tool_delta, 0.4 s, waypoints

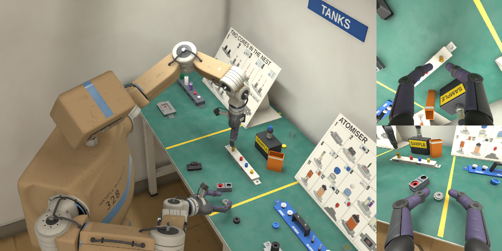R 117 1189 1078, 73 38 57, 61 0 -79, 37, tips 0 -27 146, 0 27 147. L 175 1154 1353, 0 100 0, 28 0 96, 25, tips 0 21 146, 0 -21 147. Base. Camera 1227, 0 62 78, 100 1 0

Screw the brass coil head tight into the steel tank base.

R476500519500508500499t500500500i500500500 L500502504500500500501t500500500i500499500 B500500500
